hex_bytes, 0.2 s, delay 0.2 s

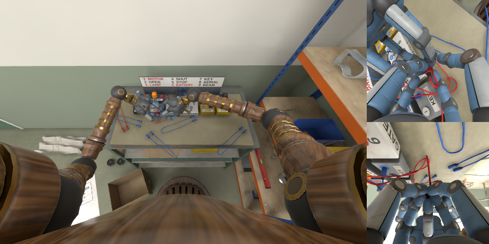R -139 773 506, -71 71 0, -50 -50 -71, 9, tips 0 -13 174, 10 0 173, 4 15 175, -16 -4 176. L -165 758 506, 69 72 1, 1 0 -100, 58, tips 0 39 179, 13 0 179, 0 -39 179, -17 1 181. Base. Head 0 60. Camera 919, 0 87 50, 100 0 0

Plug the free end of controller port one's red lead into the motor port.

800800800800800800F1B8007DE80F82780080781984381C7B97E781A800800800800800800B3B8008008008008008008008008008607EF7C0800800800800800
